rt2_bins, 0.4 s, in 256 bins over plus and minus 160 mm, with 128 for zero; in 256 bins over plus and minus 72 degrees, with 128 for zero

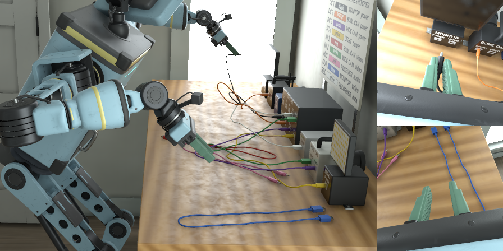R 482 -414 154, 69 14 -71, 19 -98 0, 30. L 457 711 187, 70 14 -70, 21 -98 1, 10. Base. Camera 617 -1709 679, -14 93 -33, 99 16 4

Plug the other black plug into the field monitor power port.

0 128 128 128 128 128 128 185 151 134 70 128 128 128 255 128 128 128
